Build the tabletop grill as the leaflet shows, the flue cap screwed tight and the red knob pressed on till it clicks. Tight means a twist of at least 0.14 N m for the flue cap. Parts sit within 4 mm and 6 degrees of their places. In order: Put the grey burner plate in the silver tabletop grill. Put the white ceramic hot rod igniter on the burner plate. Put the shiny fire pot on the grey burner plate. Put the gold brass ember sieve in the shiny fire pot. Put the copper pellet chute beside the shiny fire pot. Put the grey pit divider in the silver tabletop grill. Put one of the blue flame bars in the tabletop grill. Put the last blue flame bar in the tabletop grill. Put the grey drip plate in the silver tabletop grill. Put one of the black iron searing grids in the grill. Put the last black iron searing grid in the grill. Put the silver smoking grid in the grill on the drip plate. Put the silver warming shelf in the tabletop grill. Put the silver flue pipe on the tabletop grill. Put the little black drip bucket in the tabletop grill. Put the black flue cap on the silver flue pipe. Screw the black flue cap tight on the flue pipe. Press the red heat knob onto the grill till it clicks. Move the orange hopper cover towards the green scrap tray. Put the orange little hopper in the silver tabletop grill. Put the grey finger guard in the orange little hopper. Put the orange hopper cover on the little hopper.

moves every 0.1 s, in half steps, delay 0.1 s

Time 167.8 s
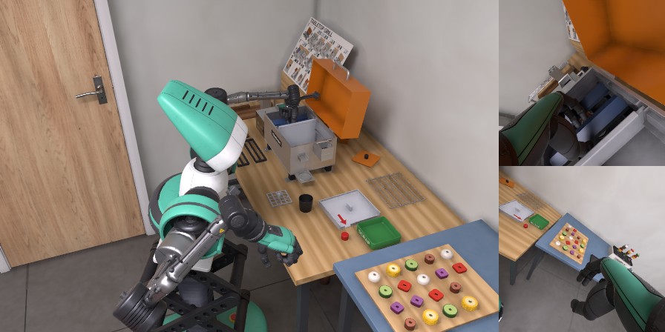C536 R518724449500600500597500524034t515522625i524571625m507571625r490540566l479539559e436732422 L545785717503600498517498401033t512490624i522439623m501444623r490460566l478461560e464732674

Lt499508499m501500498
Lt499511499
Lt498514498
Lt497514498m500497501
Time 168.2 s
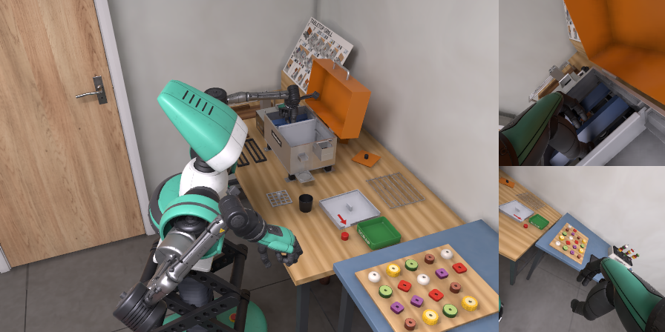C536 R518724450500600500597500524034t515522625i524571625m507571625r490540566l479539559e436732422 L545785718503600498518498402034t513493624i522439623m502447619r490460566l478461560e464732674

Lt496511498m499493503
L504502491t496509499m497490506
Lm496489506
Lm496487505
